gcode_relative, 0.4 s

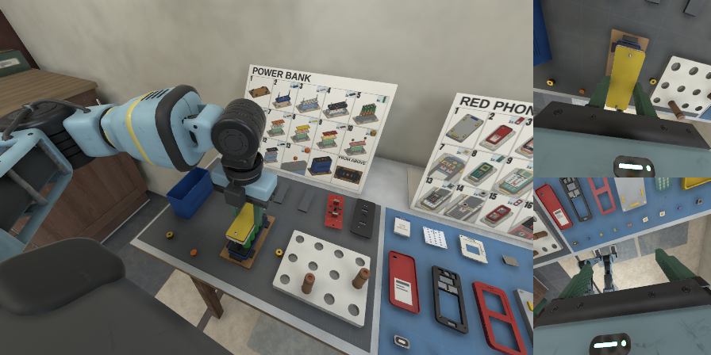R 371 -313 229, 0 0 -100, 0 -100 0, 110. L 434 210 90, 0 1 -100, 7 -100 -1, 41. Base. Head 28 43. Camera 203 39 465, 64 34 -68, 47 -88 0

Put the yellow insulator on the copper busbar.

T2 G91 G1 X0.0 Y0.1 Z0.0 A-0.4 B-0.2 C0.0 S55.0
